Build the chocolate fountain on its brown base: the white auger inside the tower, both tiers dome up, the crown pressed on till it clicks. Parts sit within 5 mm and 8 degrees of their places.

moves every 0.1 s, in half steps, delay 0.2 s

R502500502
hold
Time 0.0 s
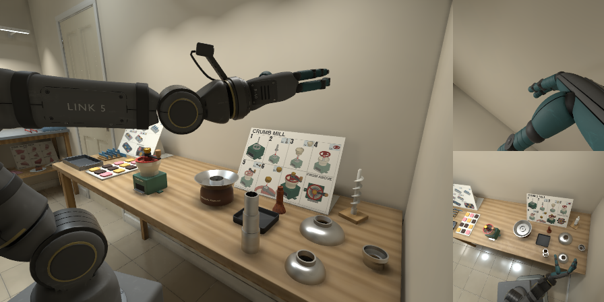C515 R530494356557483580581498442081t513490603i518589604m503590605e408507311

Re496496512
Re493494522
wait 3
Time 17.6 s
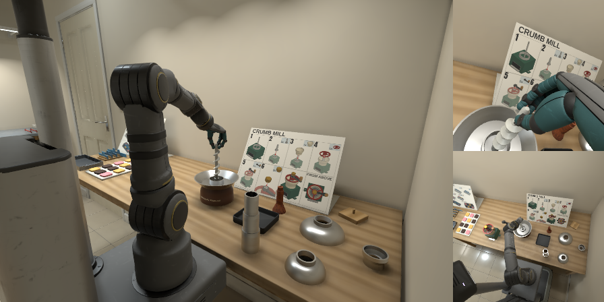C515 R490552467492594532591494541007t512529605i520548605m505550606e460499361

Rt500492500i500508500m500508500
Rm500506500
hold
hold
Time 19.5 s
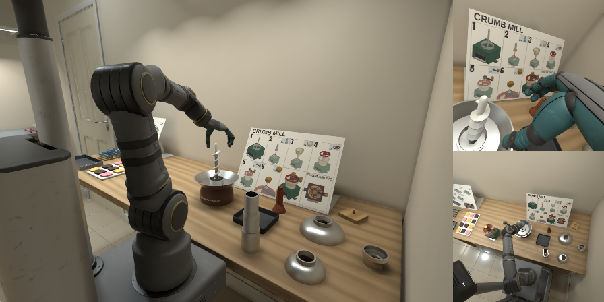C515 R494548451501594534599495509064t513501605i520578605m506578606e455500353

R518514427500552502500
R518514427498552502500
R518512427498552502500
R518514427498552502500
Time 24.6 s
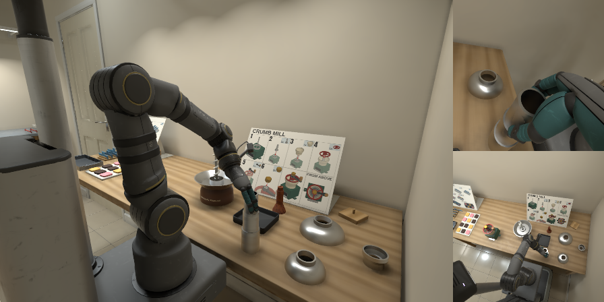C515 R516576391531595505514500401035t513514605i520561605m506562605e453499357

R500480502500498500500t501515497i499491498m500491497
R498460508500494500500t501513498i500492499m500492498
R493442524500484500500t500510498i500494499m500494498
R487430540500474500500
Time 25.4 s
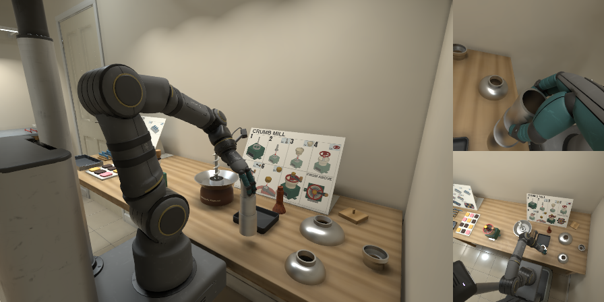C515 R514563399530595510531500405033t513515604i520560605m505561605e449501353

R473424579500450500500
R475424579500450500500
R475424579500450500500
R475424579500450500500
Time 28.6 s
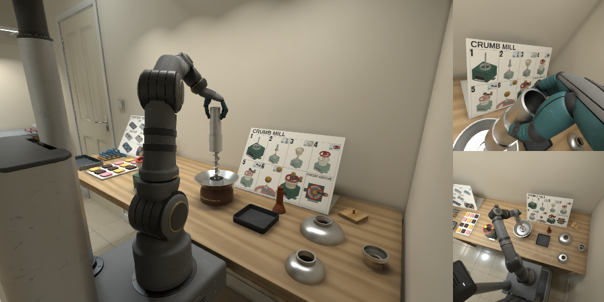C515 R491525467501596528600501495033t513515604i520560605m505561605e465500377

R502594498
R502590498
R502582498
R502568500
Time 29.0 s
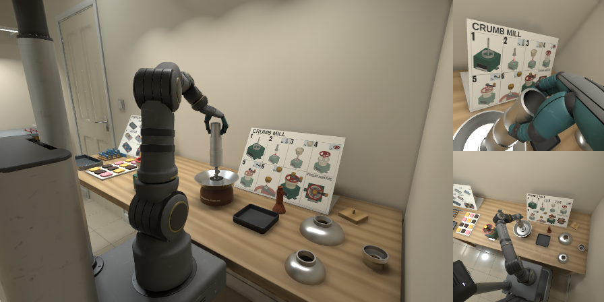C515 R491542467501596528600501495033t513515604i520560605m505561605e464499374

R502546498
hold
hold
hold
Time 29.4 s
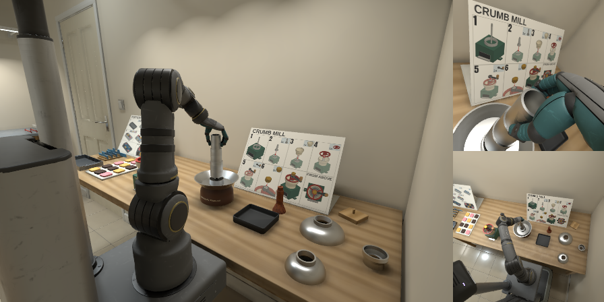C515 R491550467501596528600501495033t513515604i520560605m505561605e464499374

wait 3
R502500500
R502504500498500500500
R502508500
R502512498
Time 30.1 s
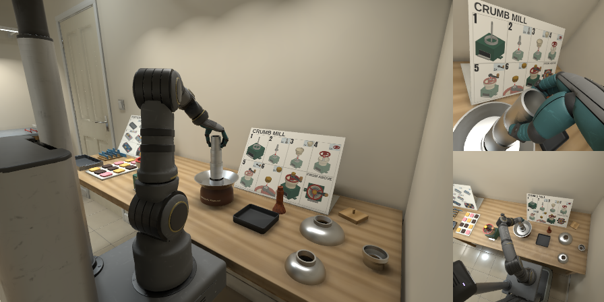C515 R491551467500596528600501495033t513515604i520560605m505561605e464499374

R502512498
R502514498
R502512500
R502514500
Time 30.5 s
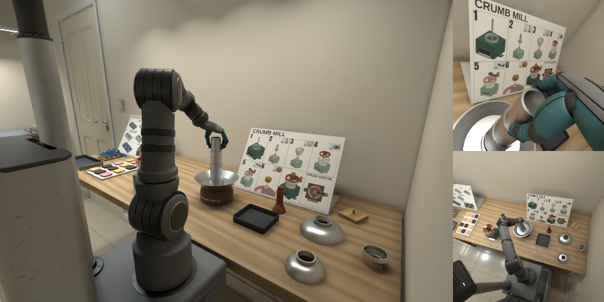C515 R491553467500596527600501495033t513515604i520560605m505561605e464500375

R502512500
R502512500
R502512500
R502514500
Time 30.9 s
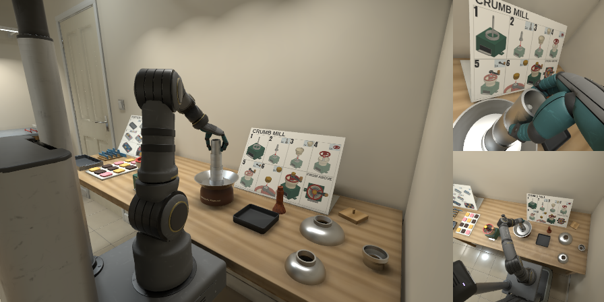C515 R491555467500596527600501495033t513515604i520560605m505561605e464500375

R502512500
R502508498
R502504498
Rt501515497m500491497
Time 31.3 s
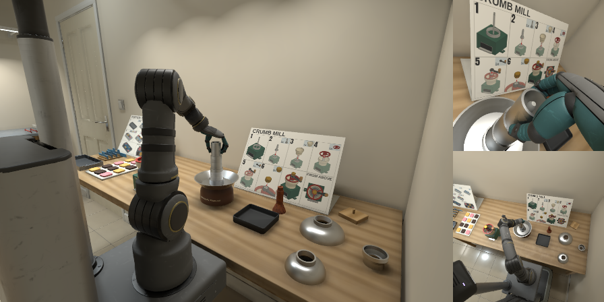C515 R491557467501596527600501495033t513515604i520560605m505561605e465500376

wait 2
R502502500t500508499i499496499m500496499
Rt500501500i500500501m500500501
Rt500499500i500501500m500501500
Rt500499500i500502500m500502500
Rt500498500m500502500
Rt500497500i500503500m500503500
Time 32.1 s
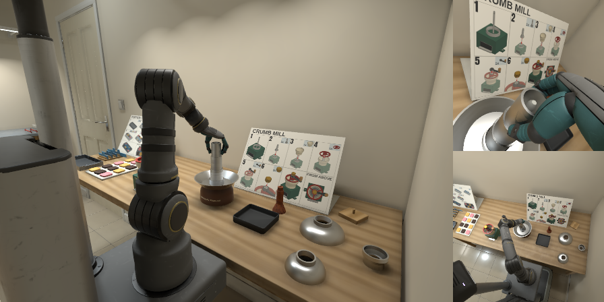C515 R491558467501596527600501495035t513514605i520561606m506562606e465500375

Rt500492500i500509500m500509500
Rt500494500
hold
hold
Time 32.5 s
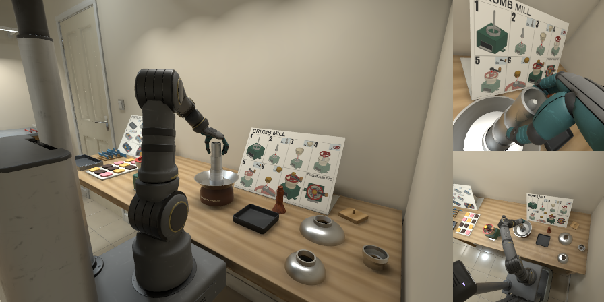C515 R491558467501596527600501495046t513509605i520567605m506568606e465500376

Rt499500500
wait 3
R502476494t500495500i500506500m500505500
R504452486t500489500i500511500m500511500
R513434472502500500500t500487500i500511501m500513500
R527436457504500500500
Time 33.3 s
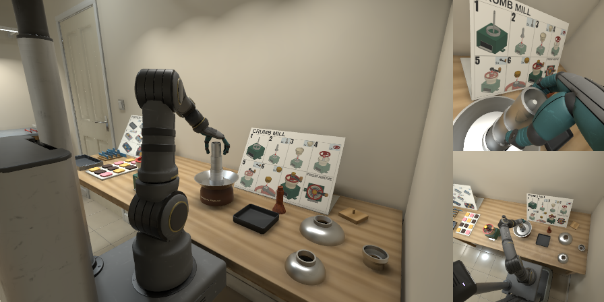C515 R491557467500596527600501495054t512506605i520572605m506573606e464500375

R554468440510500500500i500504500
R582504425514500500500
R603536413516502499500
R613550408518502499500
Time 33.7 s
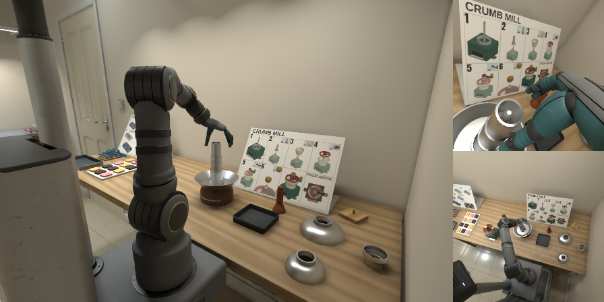C515 R494548462501596529600501495079t512493604i520584606m506585606e461499368

R615556406518502499500
R615558406518502497500
R615558406518502497500
R615560406520502497500
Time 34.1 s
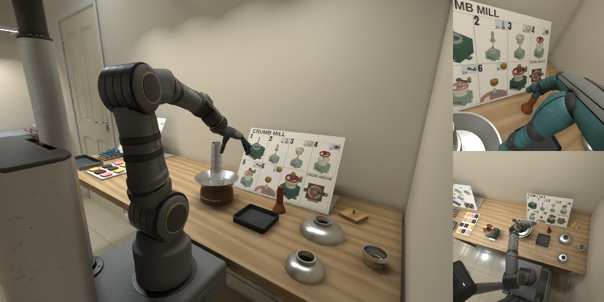C515 R512556447501592539600501495080t512493604i520585606m506585606e455499355

R615558406520502499500
R615560406520502499500
R615558408518502497500
R615558410518500497500
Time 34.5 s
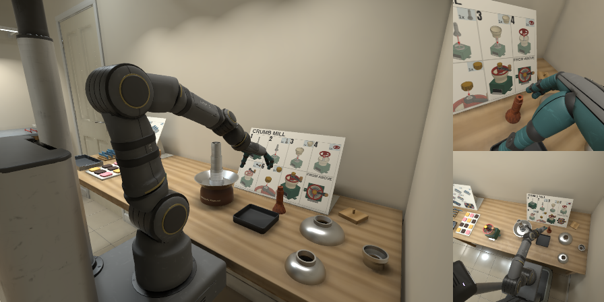C515 R528564434502588547600501494080t512493604i520585606m506585606e454500353

R605550416516502497500
R594546425516502497500
R588540429514504496500
R586542429512504498500
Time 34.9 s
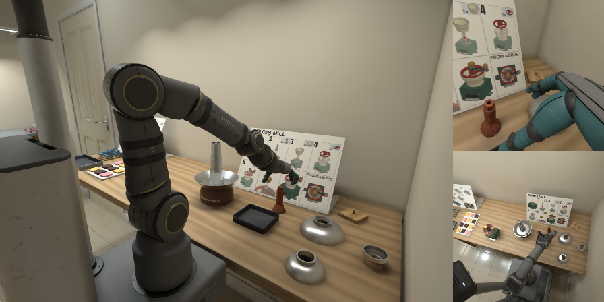C515 R545572421502583556600501495080t512493604i520585606m506585606e461499352

R590548427512504498500
R594554425512502500500
R597560421514502500500
R594558425514502502500
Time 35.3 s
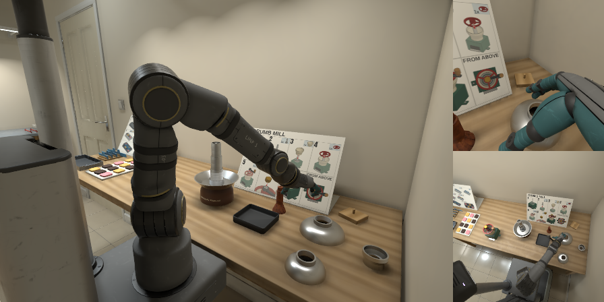C515 R560578409505578563600499493080t512493604i520585606m506585606e477504341

R578552435510502502500
R555538454506502500500
R531522473
hold
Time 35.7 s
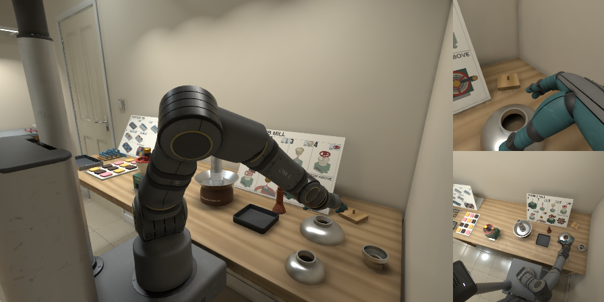C515 R574586398505573568600500493080t512493604i520585606m506586606e489515329

hold
hold
hold
hold
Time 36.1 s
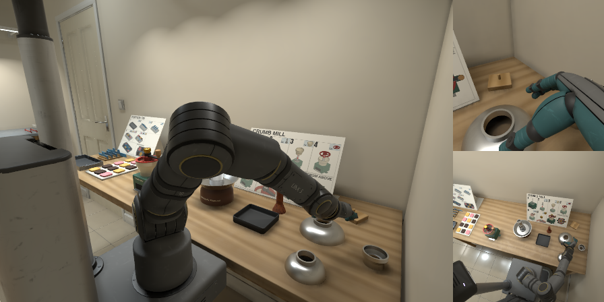C515 R576588396506572569600500492080t512493604i520585606m506586606e491517327

hold
R500500502
R498500502
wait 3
Ri499501500
Rt501499500i498501500m499489499
Rt500498499i495503499m498467489
Rt500497499i494503498m499455470
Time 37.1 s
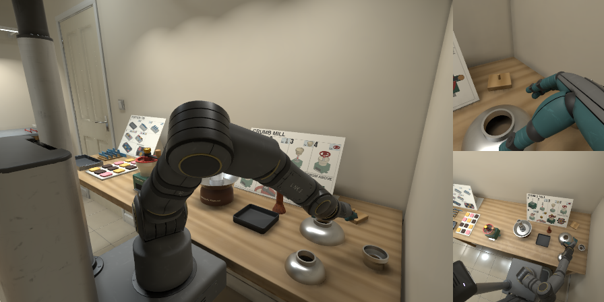C515 R576588396506572569600500492080t512493604i520585606m506585606e490516327

Rt500497499m500465462
Ri497502499m501482471
hold
Ri499503499m501498494
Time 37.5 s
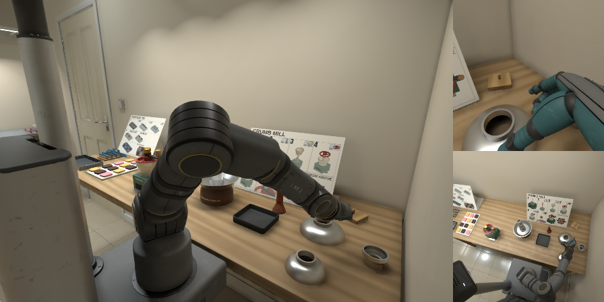C515 R576588396506572569600500492061t513491604i514586605m504542580e490516327

Rm500499495
R500504508t500509501i500495501
R501514526m500500498
R501528544i500496501
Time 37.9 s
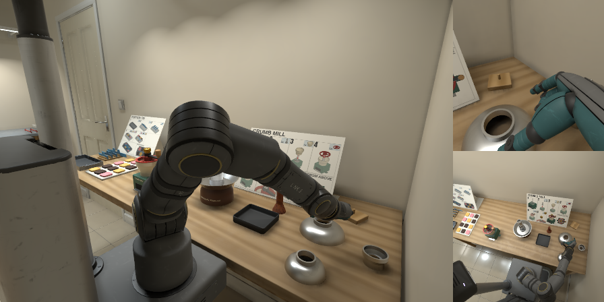C515 R576588396506572569600500492061t513489603i513589604m505537564e490516327

R500540554t500502501i500497501
R500544554t500506501i500492501m500500499
R499544542500500500500t500501500i500497500m500500501
R501538528t500507500i500495501m500500499
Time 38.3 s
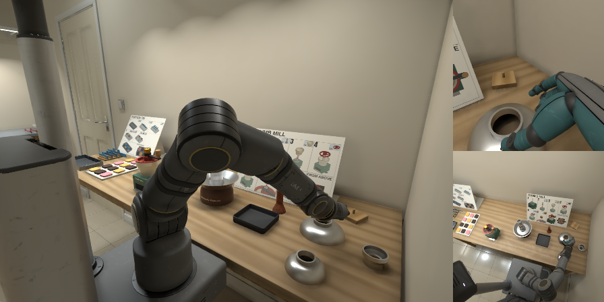C515 R576591401505572569600500492050t513498604i513584605m505537562e494516332

R500526514t500512500i500490501m500500497
Rt500497500i500501500m501500500
Ri500504499m500500501
hold
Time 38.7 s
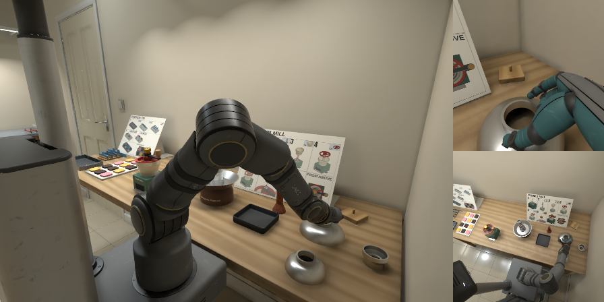C515 R576598406505572569600500493036t513507605i513573607m505537561e500516337

hold
hold
Rt500502500i500497500
Rt500503500i500496500
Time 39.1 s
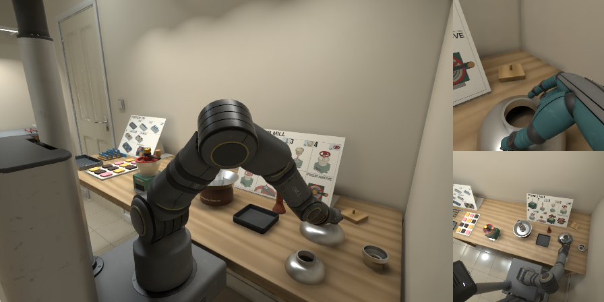C515 R576598406505572569600500492042t513501605i513576606m505537562e500516337

hold
Rt500503500i500497500
Ri500497500
Rt500502500i500496500
Rt500502500
Ri500496500
Rt500502500i500496500
hold
Rt500502500i500496500
Ri500496500
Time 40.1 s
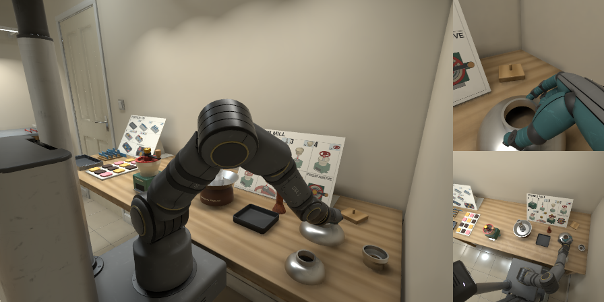C515 R576598406505572569600500492037t513504605i513571606m505537562e500516337

Rt500502500i500501500
Ri500497500
Rt500509500i500491499m500500498
Rt501514499i501483498m500500497
R500492502t500515499
R500472502t501517498i502483497m500500497
R494446506500496500500m500500497
R484418515500490500500
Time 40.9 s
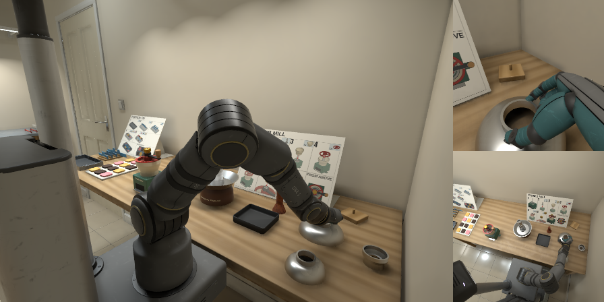C515 R576598406505572569600500492033t513507605i513567606m505537560e500516337

R473394523500484500500m500500497
R463376529500478500500
R455364534500474500500
R451358536500472500500i501484497m500500498
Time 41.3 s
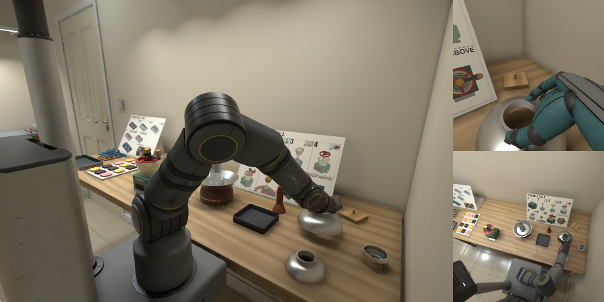C515 R573585409502572569600500497033t513507605i513566605m505537556e491513334

R449356538502472500500
R447358540502470500500e473510465
R443360544502468500500m500501499e487514470
R436368548500462500500
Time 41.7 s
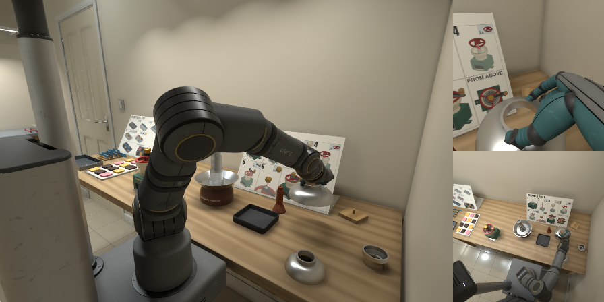C515 R567567413494572569600500509033t513507605i513566605m505537554e485512330

R426382557500458500500
R416400565500452502500
R408422569502448502500
R404444573502446502500
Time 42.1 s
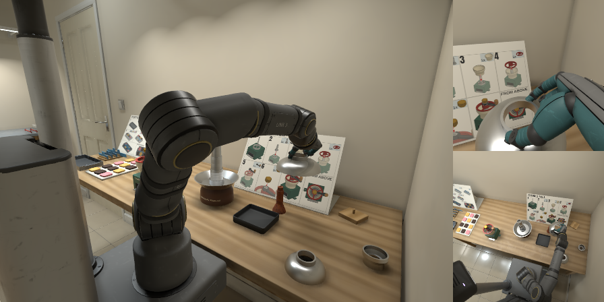C515 R557546420481573566596500527033t513507605i513566605m505538553e483513327

R404460573502446500500
R404472575500446500500
R404478575500446500500e557518526
R402484575500446502500
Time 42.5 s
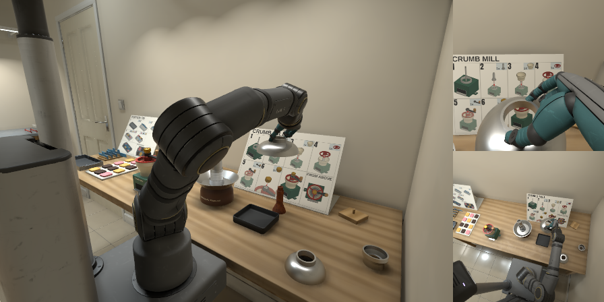C515 R540535432462572558583500555033t513507605i513566605m505538553e491516328

R402490575502446502500
R400494575502446502500
R397498577502450500500
R389502584500458500500
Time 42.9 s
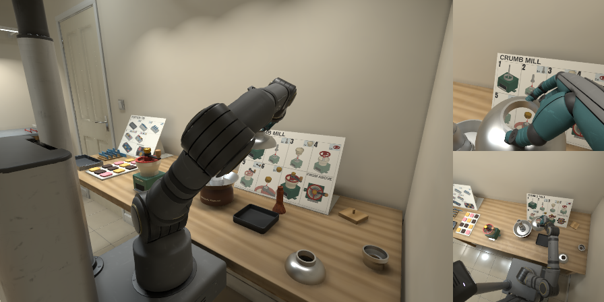C515 R526533442448572546567500575033t513507605i513566605m505538553e498518333

R383504586500468500500e522488565
R381508586e506478562
R391508578
R410508563
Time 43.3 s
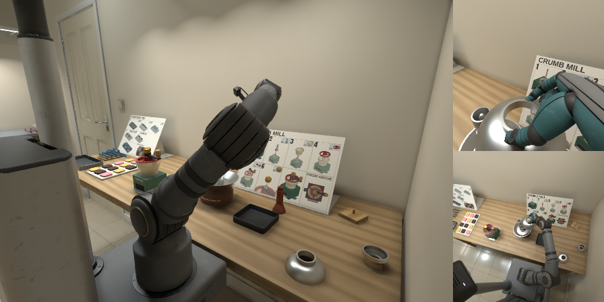C515 R507533456438572531545500589033t513507605i513566605m505538553e504517345

R435506544
R463504525
hold
hold
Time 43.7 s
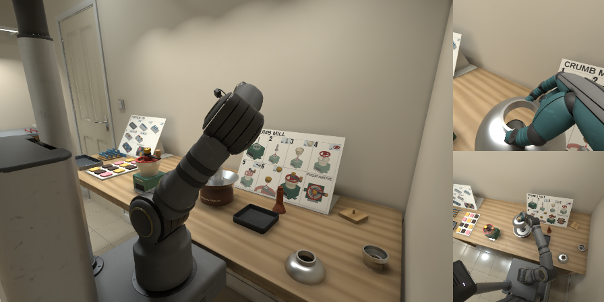C515 R493535466437572530543500590033t513507605i513566605m505538553e502513350

hold
hold
R502518504500500502500
R504538508
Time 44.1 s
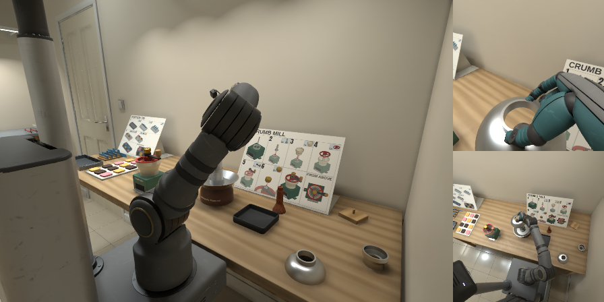C515 R491535467437572530543500590033t513507605i513566605m505538553e502513351

R504560508
R502574506
R502582502
R500582500
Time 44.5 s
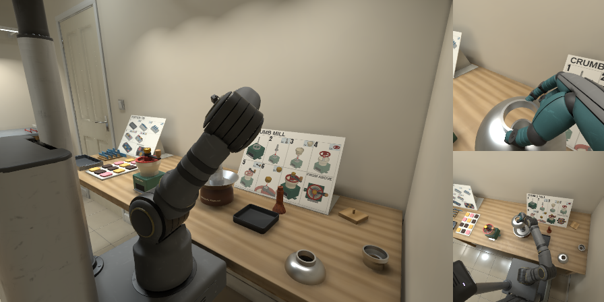C515 R492542468437571530543500590033t513507605i513566605m505538553e503514351

R500574498
R500560498
R502540498
hold
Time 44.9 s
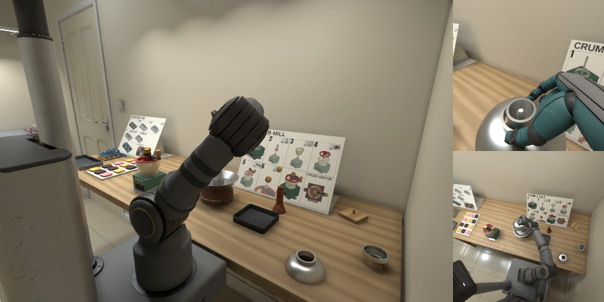C515 R492554468437571530543500590033t513507605i513566605m505538553e506516351

hold
hold
hold
R500500500
